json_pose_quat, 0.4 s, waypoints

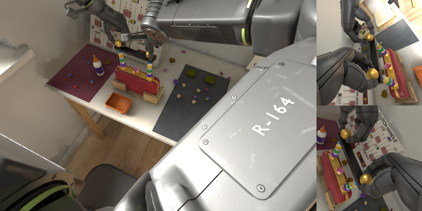R 528 -36 259, -1 -2 -100, 85 53 -2, 17, tips 14 25 104, 20 56 105, 5 53 105, -8 34 51, -17 33 46. L 530 88 259, 0 3 -100, -35 94 2, 17, tips 12 -24 104, 20 -54 105, 5 -53 104, -8 -34 51, -18 -33 46. Base. Camera 149 -220 644, 47 17 -87, 41 -91 4
{"right": {"position": [0.528, -0.036, 0.259], "rotation": [0.000, -0.483, -0.875, 0.013], "gripper": 0.017, "thumb": [0.014, 0.025, 0.104], "index": [0.020, 0.056, 0.105], "middle": [0.005, 0.053, 0.105], "ring": [-0.008, 0.034, 0.051], "little": [-0.017, 0.033, 0.046]}, "left": {"position": [0.530, 0.088, 0.259], "rotation": [0.001, -0.178, 0.984, 0.013], "gripper": 0.017, "thumb": [0.012, -0.024, 0.104], "index": [0.020, -0.054, 0.105], "middle": [0.005, -0.053, 0.104], "ring": [-0.008, -0.034, 0.051], "little": [-0.018, -0.033, 0.046]}, "base": [0.000, 0.000, 0.000]}

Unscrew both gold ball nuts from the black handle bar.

{"right": {"position": [0.530, -0.037, 0.262], "rotation": [-0.001, -0.092, -0.996, 0.005], "gripper": 0.001, "thumb": [0.014, 0.038, 0.099], "index": [0.019, 0.047, 0.103], "middle": [0.005, 0.046, 0.102], "ring": [-0.008, 0.034, 0.050], "little": [-0.017, 0.033, 0.045]}, "left": {"position": [0.529, 0.085, 0.261], "rotation": [-0.003, -0.555, 0.832, 0.004], "gripper": 0.002, "thumb": [0.014, -0.041, 0.099], "index": [0.018, -0.045, 0.102], "middle": [0.005, -0.046, 0.102], "ring": [-0.008, -0.034, 0.049], "little": [-0.018, -0.034, 0.044]}}
